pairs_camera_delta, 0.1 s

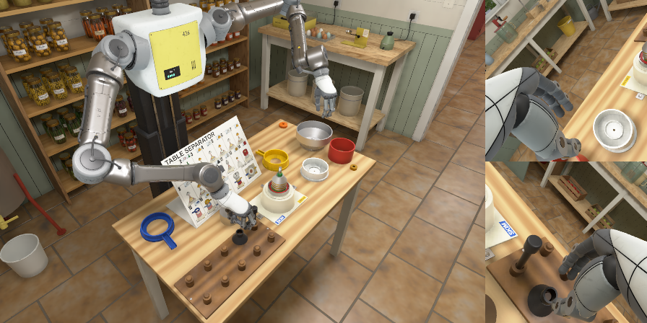R -10 216 1119, -1 76 64, 92 26 -30, 37, tips 14 24 134, 26 77 135, 7 77 135, -10 44 72. L 341 -216 1359, 2 78 63, -37 -58 73, 42, tips 14 -21 134, 26 -80 135, 7 -80 135, -11 -44 71. Base. Camera 971, -1 -78 -63

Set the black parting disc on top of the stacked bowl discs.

R: position x=-1 y=+16 z=+11 rotation rx=-1.0 ry=+0.4 rz=-0.5 grip=+1 thumb thumb_x=+0 thumb_y=+0 thumb_z=+0 index index_x=+0 index_y=+0 index_z=+0 middle middle_x=+0 middle_y=+0 middle_z=+0 ring ring_x=+0 ring_y=+0 ring_z=+0 | L: position x=+0 y=+0 z=+0 grip=+1 thumb thumb_x=+0 thumb_y=+0 thumb_z=+0 index index_x=+0 index_y=+0 index_z=+0 middle middle_x=+0 middle_y=+0 middle_z=+0 ring ring_x=+0 ring_y=+0 ring_z=-1 | base forward=+0 left=+0 turn_left=+0.0
